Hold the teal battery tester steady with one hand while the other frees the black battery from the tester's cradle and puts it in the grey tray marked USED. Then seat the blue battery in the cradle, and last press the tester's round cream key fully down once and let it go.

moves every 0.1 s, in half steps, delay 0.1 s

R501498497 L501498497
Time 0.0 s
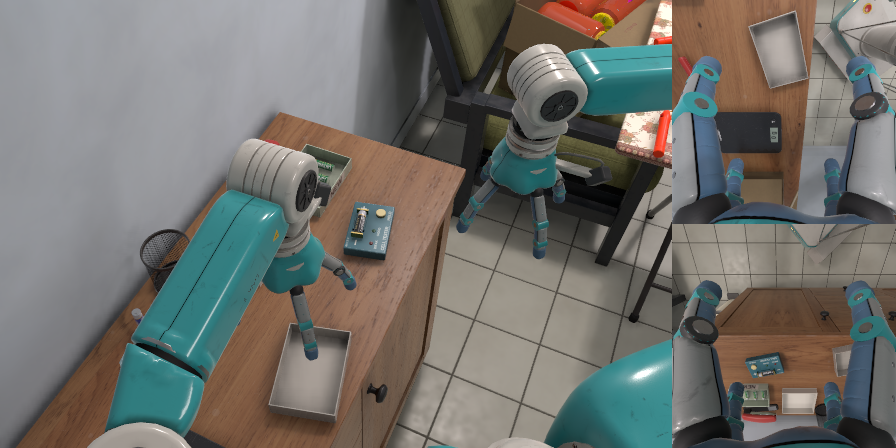C551 R548671388500600500406500466126t500427623i572500623m500572623r428500623e620627396 L476667352500600501594499533126t500573623i573500623m500427623r427500623e454625284

R502502499 L502502499
R502510499e498530504 L500510500e498522504
R500524500e494554506 L500524500e496542505
R499538498e494568506 L500538500e496554505
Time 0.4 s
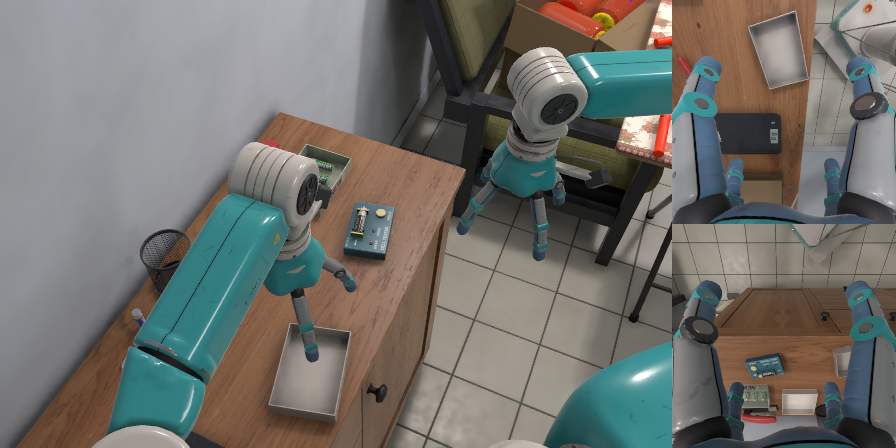C551 R549674388500600500406500466126t500427623i572500623m500572623r428500623e619633397 L476670352500600501594499534126t500573623i573500623m500427623r427500623e454630284

R499546498e494570506 L500546500e496556505
R502552499e495572508 L501550497e495558503
R502542499500500500500e496558505 L501542497e497548502
R501534497e496548505 L502534499e498540504
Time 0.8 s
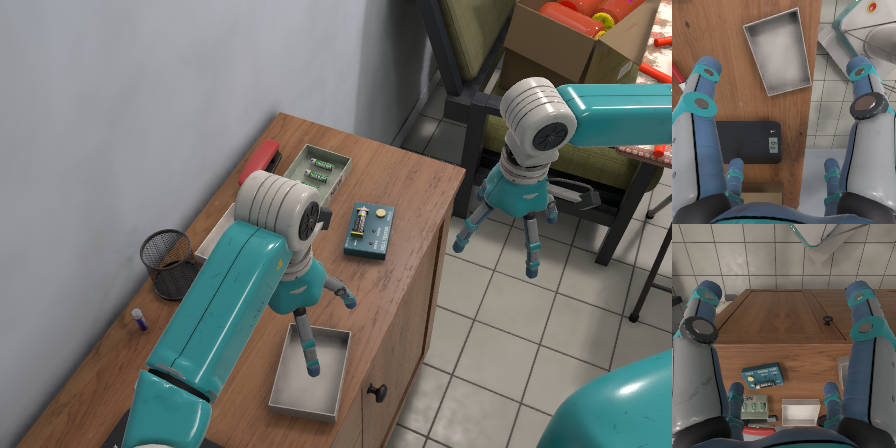C551 R549685388501600499406500466126t500427623i572500623m500572623r428500623e618647398 L476680352500600501594499533126t500573623i573500623m500427623r427500623e453641285

R501532497e495544503 L502530499e499538503
R502536499e496550505 L501536497e499542503
R500538500e496554505 L499540498e498548504
R499536498e496550505 L500536500e498544504
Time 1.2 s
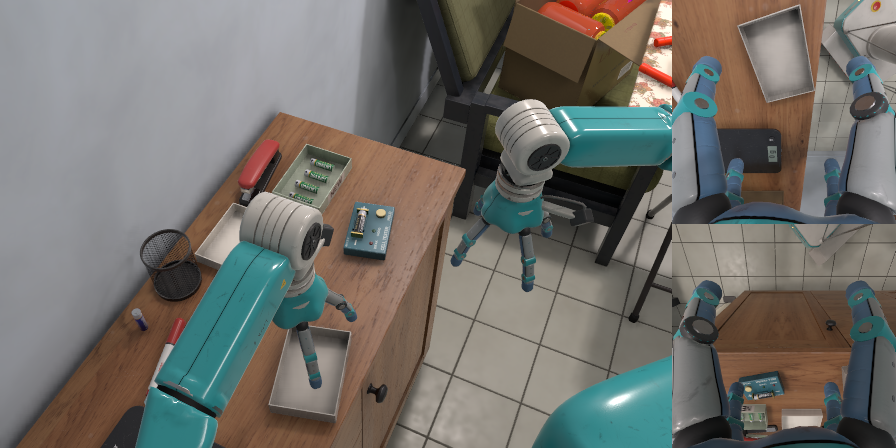C551 R548693388500600499406500466126t500427623i572500623m500572623r428500623e618658399 L476689352500600501594499534126t500573623i573500623m500427623r427500623e452651285

R501538497e496550505 L502536499e498544504
R502538499e496552505 L501536497e498544501
R502536499e496550505 L501536497e499542503
R501536497e494550506 L501536497e498542504
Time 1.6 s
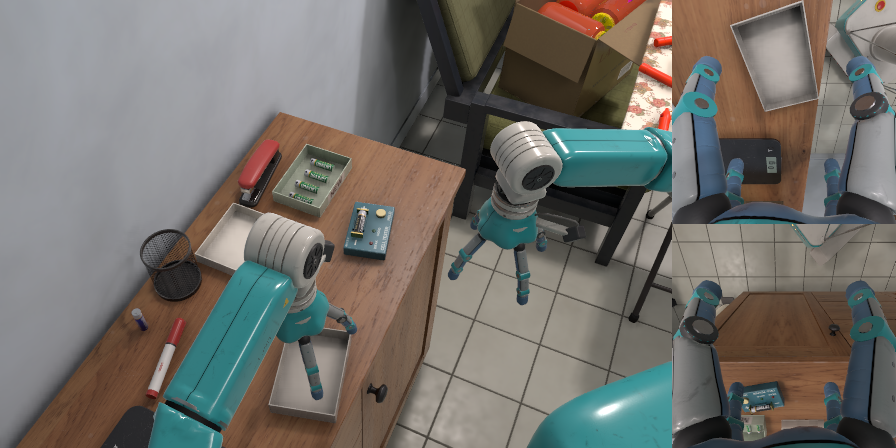C551 R548702388501600499406500466126t500427623i572500623m500572623r428500623e617668400 L476697352500600501594499534126t500573623i573500623m500427623r427500623e452660286

R501534497e494550506 L502536499e498542504
R500536500e494554506 L502536499e498546504
R500532500e491554505 L502532499e496548505
R501522497e491546505 L501522497e498542504
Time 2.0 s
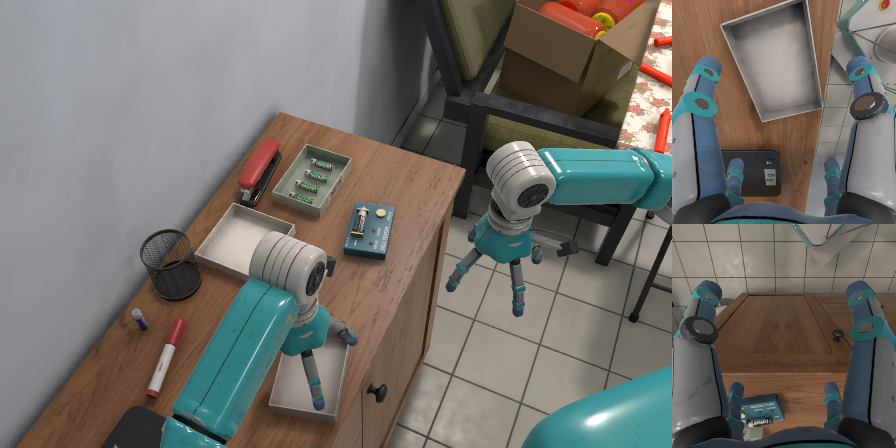C551 R548709388500600499406500466126t500427623i572500623m500572623r428500623e616677401 L476704352500600501594499533126t500573623i573500623m500427623r427500623e451667286

R501510494e494528501 L501510497e499528506
Re497512499
R501496497
L501500497
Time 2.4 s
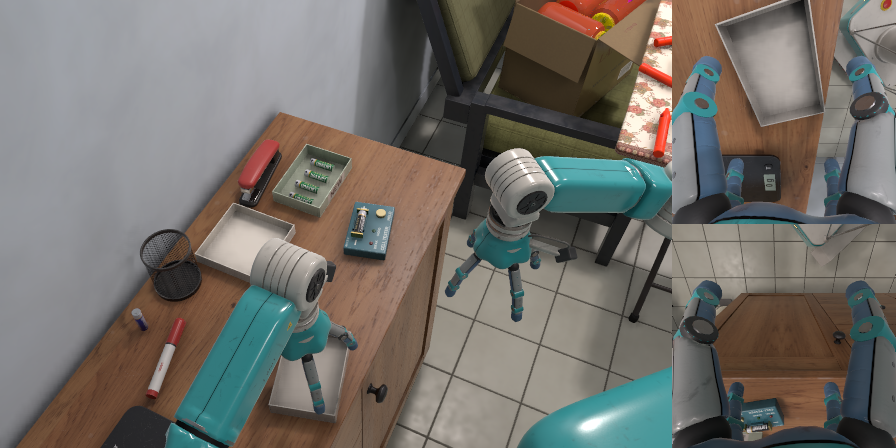C551 R549711388500600500406500466126t500427623i572500623m500572623r428500623e615683402 L476706352500600501594499534126t500573623i573500623m500427623r427500623e451673287

hold
hold
Li502500499r498500499
Li508500496r492500496
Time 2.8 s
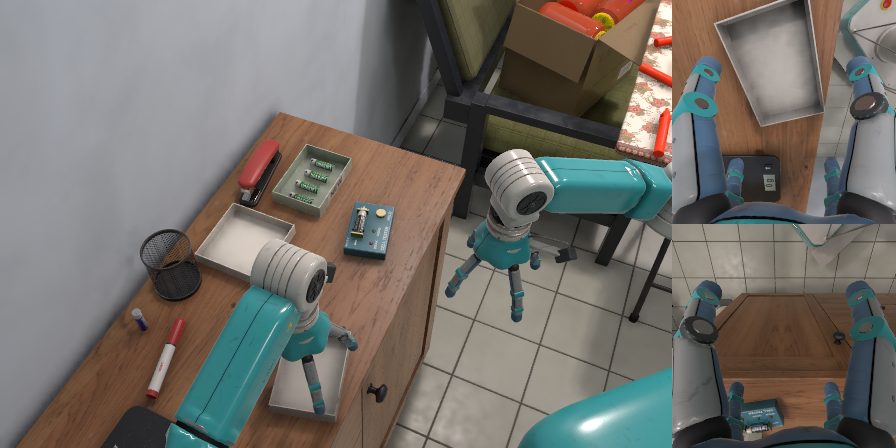C551 R549711388500600500406500466126t500427623i572500623m500572623r428500623e615683402 L476707352500600501594499534126t500573623i573500623m500427623r427500623e451673287

Li514500492r486500492
Li519500488r481500488
Li515500491r485500491
Li511500492r489500492
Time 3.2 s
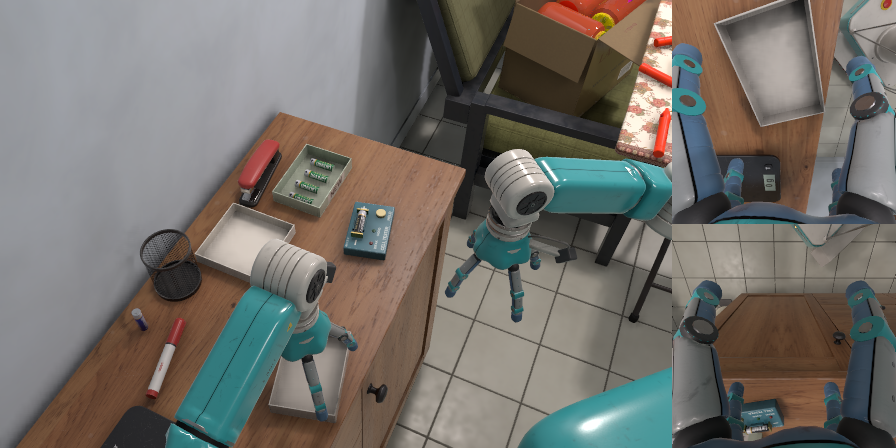C551 R549711388500600500406500466126t500427623i572500623m500572623r428500623e615683402 L476707352500600501594499534126t500573623i590500613m500427623r410500613e451673287

hold
Li503500497r497500497
Rt500501500i499500500m500499500r501500500 Lt500499500m500501500
R500498500503498501500t500503501i495500502m500495502r505500502 L501496502500498500500t500497501i501500500m500505502r499500500
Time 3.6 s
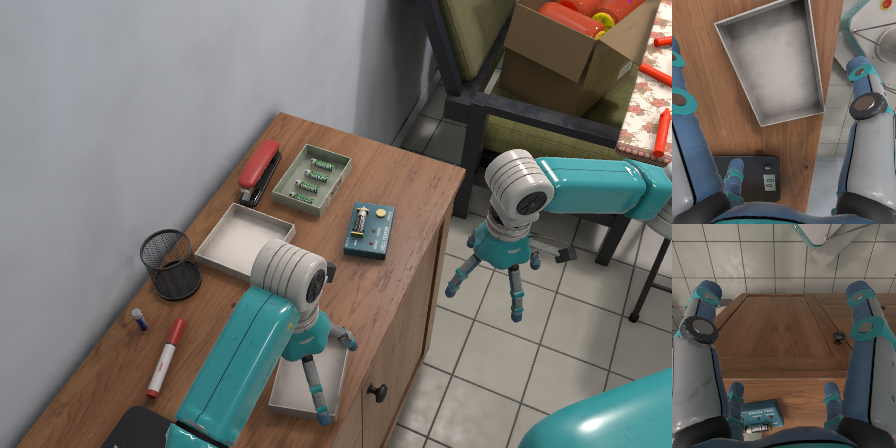C551 R549711388500600500406500466126t500427623i572500623m500572623r428500623e615683402 L476707352500600501594499534126t500573623i595500609m500427623r405500609e451673287

R498496501503496501500t500512504i482500505m500482505r518500505e500492500 L503498505500494500500t500488504i498500502m500518505r502500502
R495496503506494501500t500504500i496500500m500496500r504500500e500482500 L506498513500486500500t500495500i501500500m500504500r499500500
R491496505507490503500i500500498m500500498r500500498 L507498519500480500500
R489496505508486502500t500498498i504500497m500504497r496500497e502476499 L508498528502474499500i501500499m500496497r499500499
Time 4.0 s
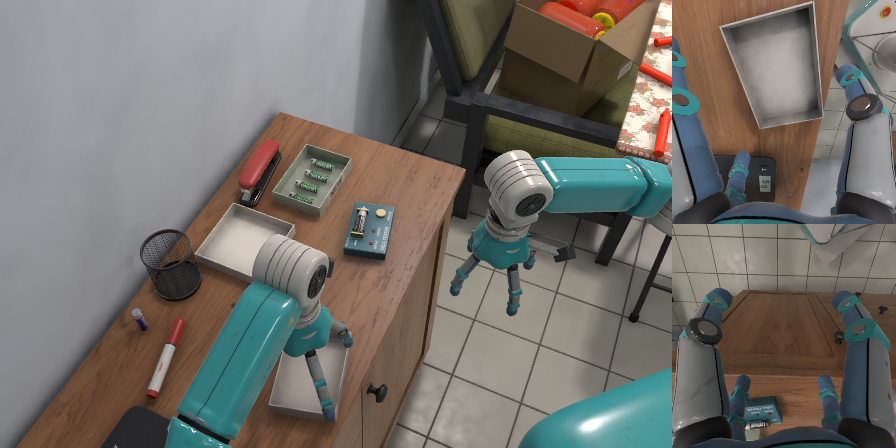C551 R547711389499600503408500462116t500434624i564500625m500564625r436500625e615681402 L477707355501600501591499542116t500565624i596500609m500436625r404500609e450675291

R487496506511484503500t500501499i501500498m500501498r499500498e502466499 L509500534502468499500t500499499m500500498e500502535
R485494509515480505500t500504499i498500499m500498499r502500499e503462498 L511500540502460499500t500497499m500502499e504502545
R483494510515478505500t500505499i497500499m500497499r503500499e502464496 L514498545502456499500t500495500m500503500e505498546
R480494513516476507500t500505500i496500500m500496500r504500500e500470496 L514500550502452499500t500495500m500504500e507498550
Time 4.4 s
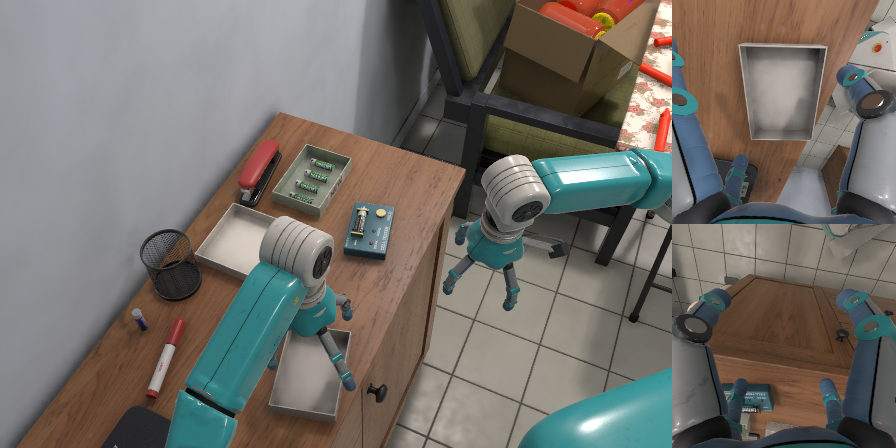C551 R544711391496599512414502449113t500437623i563500623m500563623r437500623e615673401 L480707364502600502575498566113t500563623i596500608m500436623r404500608e451675300

R478494514518472506500i495500500m500495500r505500500 L513500551503450501500m500504500e509500553
R478494514519472505500t500502500i495500500m500495500r505500500 L515498552502452499500m500504500e511498552
R477496512519472505500t500503500i495500500m500495500r505500500 L515498552502452499500t500498500m500504500e513490548
R477496512519472507500t500508500i495500500m500495500r505500500 L514500550502450499500t500493500m500504500e514492545
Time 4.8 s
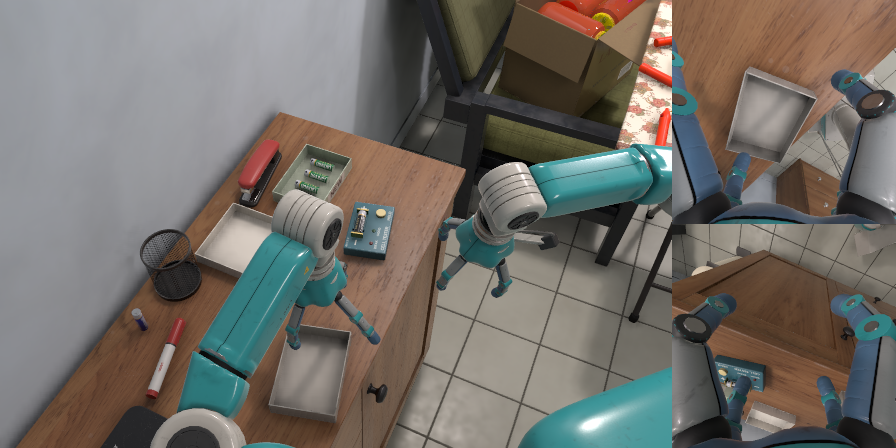C551 R539710395488596524426507433104t500441623i558500623m500558623r442500623e614670400 L483707375502600503547497588105t500559623i596500608m500441623r404500608e453674310

R478494514519472507500t500503500i495500500m500495500r505500500 L514500550503450501500t500497500m500505500
R479492515519472507500t500508500i495500500m500495500r505500500 L515498552503452501500t500492500m500504500
R478494514519472505500t500502500i495500500m500495500r505500500 L515498552502452499500t500498500m500505500
R478496514519472505500t500507500i495500500m500495500r505500500 L515500552502450499500t500492500m500505500
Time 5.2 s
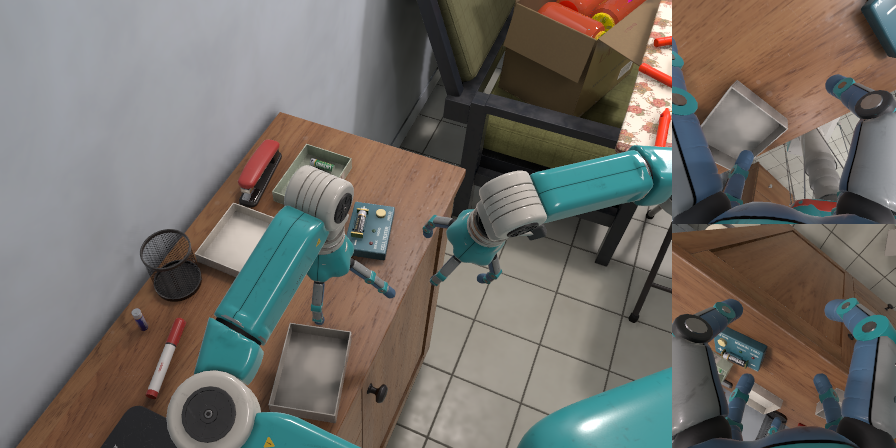C551 R534709398478592533441514420091t500448623i552500623m500552623r448500623e615669400 L486708387501600504512496599093t500552623i596500608m500446623r404500608e457675321

R478496514519472507500t500501500i495500500m500495500r505500500 L514500550502450499500t500494500m500505500
R481494514519472507500t500507500i495500500m500495500r505500500 L514498550502452499500t500492500m500505500
R481494514518474506500t500502500i495500500m500495500r505500500 L515498552502452496500m500505500
R478496514518474506500t500508500i495500500m500495500r505500500 L514498553503450498500t500495498m500505500
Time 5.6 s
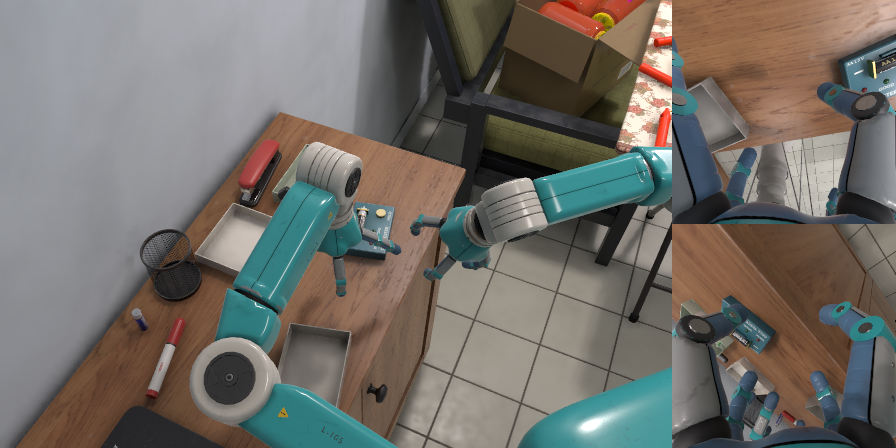C551 R529709402466586539457523413080t500453623i547500623m500547623r453500623e616670401 L489708398502600505476496597080t500545624i596500608m500452623r404500608e462675331

R478496514520472506500t500507500i495500500m500495500r505500500 L514500550502450499500t500495497m500505500
R478496514520472506500t500504500i495500500m500495500r505500500 L515498552501452497500t500496496m500505499
R478494514519472507500t500505500i495500500m500495500r505500500 L514500550502452496500t500496496m500506497
R477494516518472506500t500505500i495500500m500495500r505500500 L514500550503450498500t500495495m500505497
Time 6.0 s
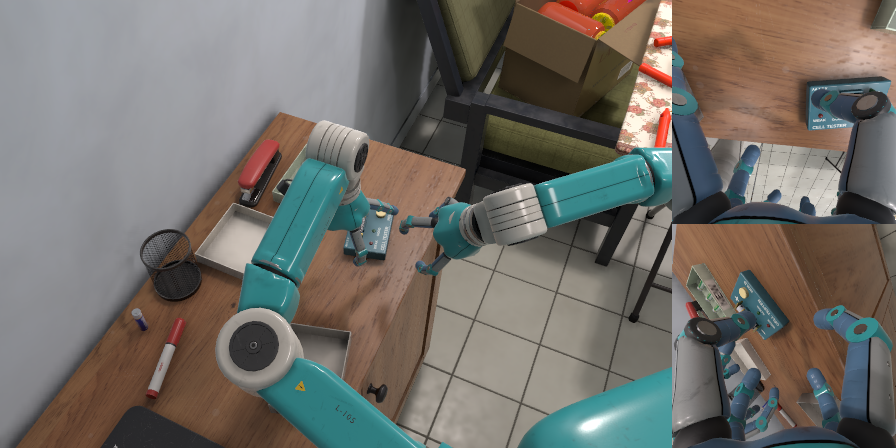C551 R523708405454578542475534409069t500459623i541500623m500541623r459500623e617671402 L492709409502600506442497582068t500539619i596500608m500458622r404500608e468675340

R479494515519472505500t500505500i495500500m500495500r505500500 L515498552502450499500t500496496m500505495
R477498516518472506500t500506500i495500500m500495500r505500500 L515496552501452497500t500496496m500505495
R477500516519472507500t500506500i495500500m500495500r505500500 L514498550502452496500m500505494
R474504518519474507500t500506500i495500500m500495500r505500500 L513500551503452498500m500505495
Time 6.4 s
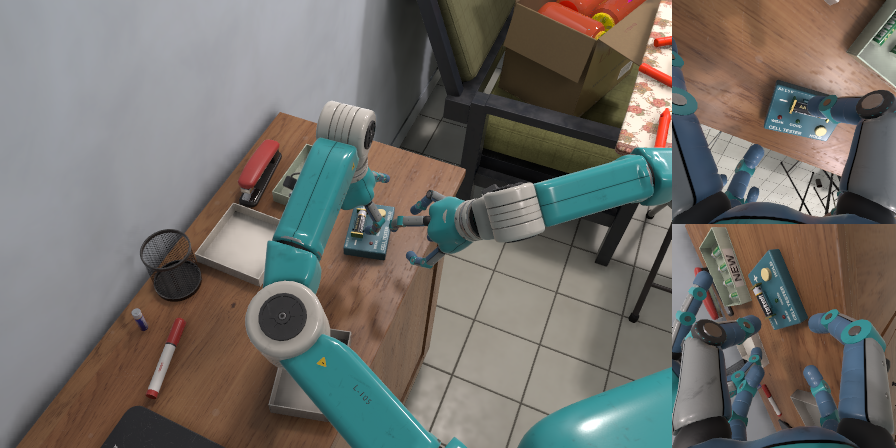C551 R518708409442570541492546411056t500467623i536500623m500536623r464500623e619673403 L495709421502600507417498555056t500534614i596500608m500465616r404500608e477675349

R473508517518474506500t500505500i495500500m500495500r505500500 L514502550502452499500t500499499m500504495
R474514516514480503500t500505500i495500500m500495500r505500500 L514506545502456499500t500493497m500505497
R478520514508490502500t500505500i495500500m500495500r505500500 L512514539501462497500t500497497m500505498
R480522510504496502500t500505500i495500500m500495500r505500500 L507520526502472499500t500492498m500505499
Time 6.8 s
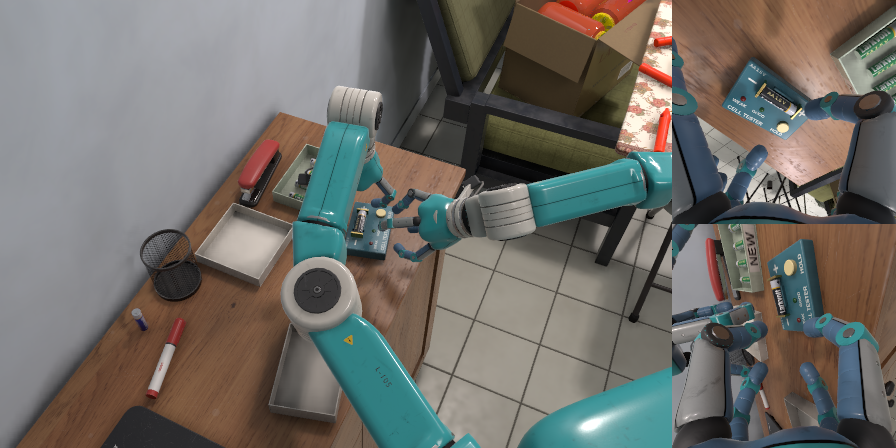C551 R512711413435565539503554416044t500473623i530500623m500530623r470500623e618676404 L497711431502600508403500525045t500529612i596500608m500470612r404500608e487674356

R485520507t500505500i495500500m500495500r505500500 L503524512t500494499m500505499
R491514505t500505500i495500500m500495500r505500500 L501522502t500493500m500505500
R494508501i495500500m500495500r505500500 L502516499502500499500t500495500m500505500
R497504499i495500500m500495500r505500500 L501508497m500505500
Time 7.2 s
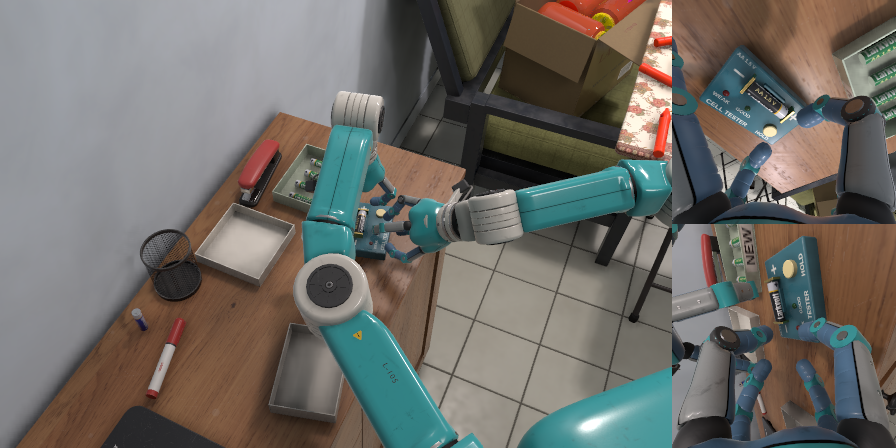C551 R510715414434564539503555416033t500479623i525500623m500525623r475500623e617679403 L498716433501600508402500520033t500522611i596500608m500476611r404500608e488677357

Rt500504498i495500498m500495498r505500498 Lt500498498i499500501m500505497r501500501
Rt500508497i489500496m500489496r511500496 Lt500492495i496500504m500513492r504500504
Rt500499500i498500500m500498500r502500500 Lt500499499i500500501m500504498r500500501
Rt500497501 Lt500496498i496500503m500508497r504500503
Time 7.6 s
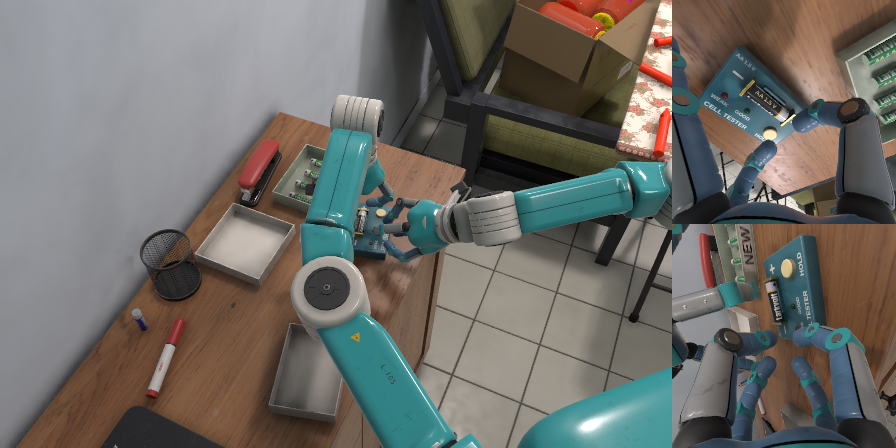C551 R509716414434564539503555416020t500484622i517500621m500517621r483500621e616679403 L498717433502600509402500520018t500516608i595500610m500485606r405500610e488677357

Lt500504503i502500498m500494505r498500498
Ri502500501m500502501r498500501
R501494497 L501494497i506500495r494500495
Li503500497r497500497
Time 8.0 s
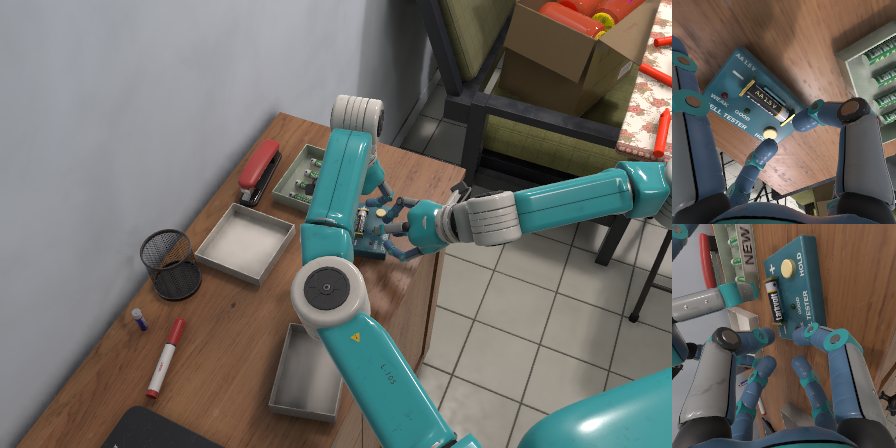C551 R509716414434564539503555416027t500480623i520500623m500520623r480500623e616679403 L498717433502600509402500520026t500520611i594500610m500481611r406500610e487677357

R501494497 Li503500498r497500498
R502496499 Li501500499r499500499
hold
R499498498t500501500i499500500m500499500r501500500 L502500499t500499500m500501499
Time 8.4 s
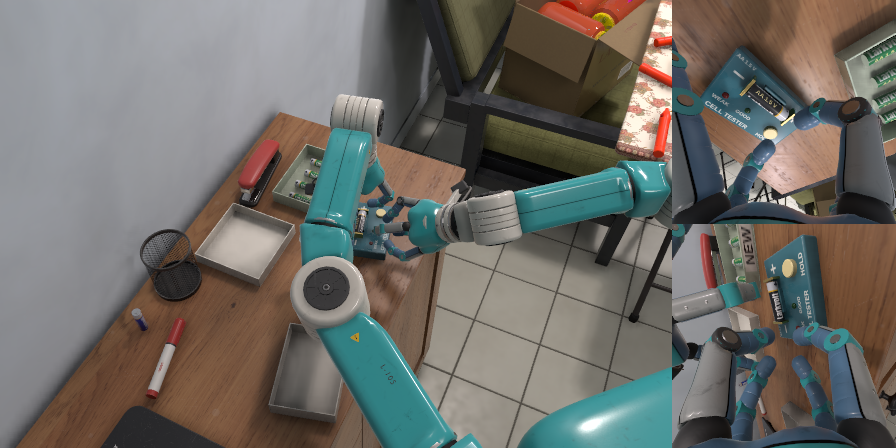C551 R510715414434564539503555416027t500480623i520500623m500520623r480500623e617679403 L498717432502600509402500520028t500520611i596500609m500479611r404500609e487677357

R492508502t500504499i494500498m500494498r506500498 L506510501t500497499i499500500m500505498r501500500
R484516505t500504500i496500500m500496500r504500500 L509520504t500499500i501500499m500501500r499500499
R481522507t500504500i496500500m500496500r504500500 L508522502t500497499i500500499m500505498r500500499
R483524506t500503501i497500501m500497501r503500501 L506520501t500500501i503500497m500499501r497500497
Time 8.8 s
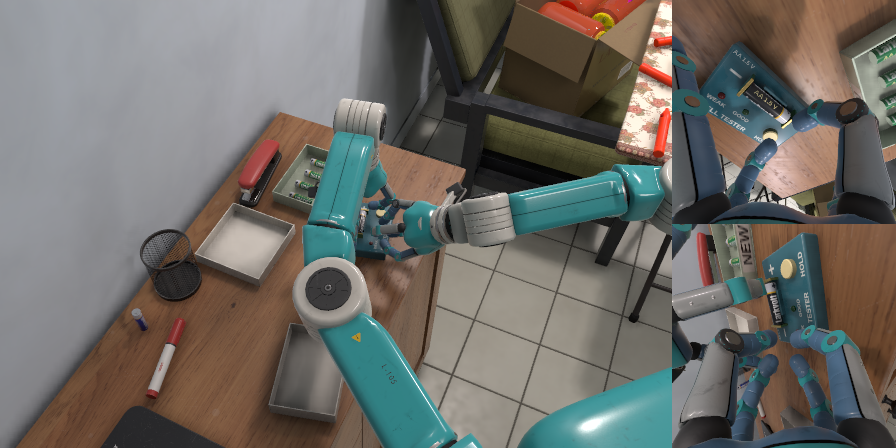C551 R507719415434564539503554416020t500483623i516500623m500516623r484500623e614681401 L499720433502600509402500520023t500518611i594500611m500482610r406500611e488679358

R489522505t500501500i499500500m500499500r501500500 L502518499
R496518500500500500500t500505498i493500497m500493497r507500497 L502516499i503500497r497500497
R500514500t500501500i499500500m500499500r501500500 L502512499
R502512499t500505498i493500497m500493497r507500497 L502510499
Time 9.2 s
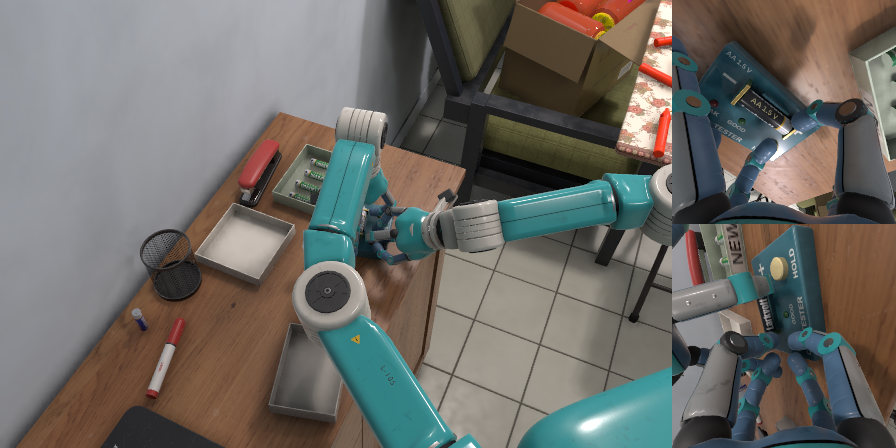C551 R505723416434564539503554416011t500487622i512500622m500512622r488500622e612684400 L499724433502600509402500520024t500518611i593500612m500481611r407500612e488681358

Rt500508496i488500494m500488494r512500494
R499502498t500499501i502500501m500502501r499500501
R499498498t500501499i498500499m500498499r502500499 Lt500499500m500501500
Rt500500501i500500501m500499500r500500501 Lt500494500m500505500
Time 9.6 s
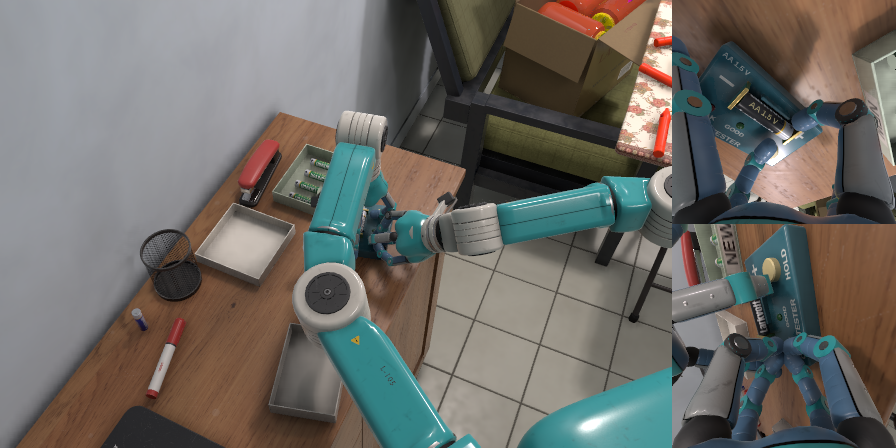C551 R505724416434564539503554416006t500489622i509500620m500509620r491500621e612685400 L500725433502600509402500520024t500518612i592500612m500481611r408500612e488682358

Rt500498502i505500503m500505503r496500502
Ri505500503m500505503 Lm500505500
Lt500495500m500505500
Ri505500502m500505502 Lt500495500m500505500
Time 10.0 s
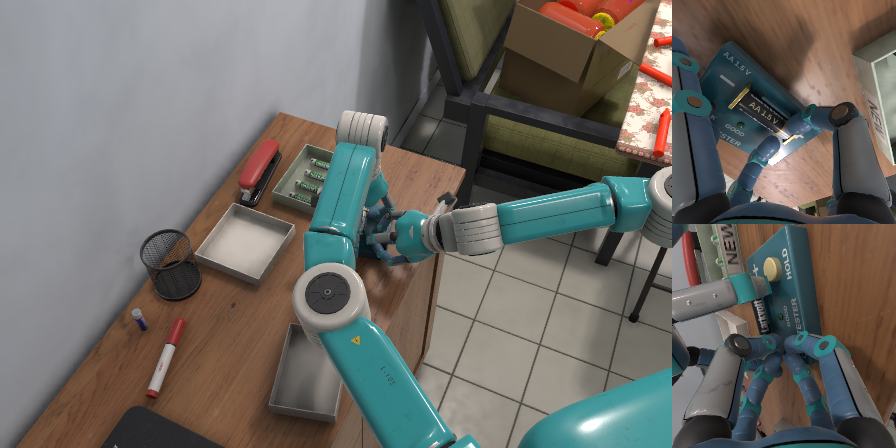C551 R505724416434564539503554416009t500488623i510500622m500510622r488500623e612685400 L500725433502600509402500520012t500512612i592500612m500487611r408500612e488682358

Rt500499500i506500503 Lt500500499m500505500
Rm500506503 Lt500499498m500503498
Ri506500503m500506503 Lt500495495i501500499m500507494r499500499
Ri506500503m500506503 Lt500491494i498500501m500510491r502500501
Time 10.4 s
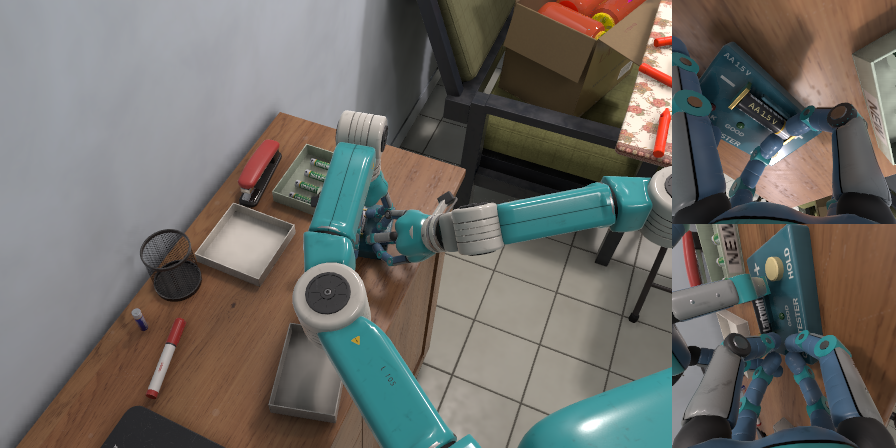C551 R505724416434564539503555416011t500487623i511500623m500511622r487500623e612685400 L500725433502600509402500520009t500511611i592500612m500489611r408500612e488682358

Ri507500503 Li496500503r504500503
Ri507500502m500506502 Lt500491494i496500503m500512491r504500503
Rm500507502 Li498500502r502500502
Ri507500502 Li499500501r501500501
